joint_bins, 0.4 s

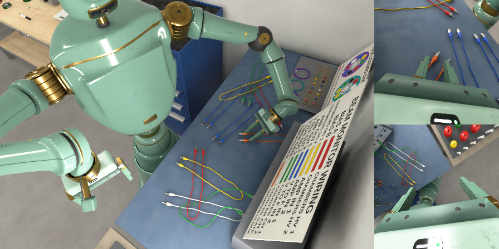R joints 120 48 -100 109 -108 115 -159, 419 -223 405, 0 0 -100, 0 -100 0, 110. L joints 68 55 -118 61 -44 77 -157, 368 347 34, -19 -73 -66, -97 24 2, 35. Torso joints 428. Base. Camera 749 -115 993, -52 23 -82, 55 83 -11

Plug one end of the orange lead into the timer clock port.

128 128 128 128 128 128 128 255 125 126 130 129 130 122 130 69 128 128 128 128
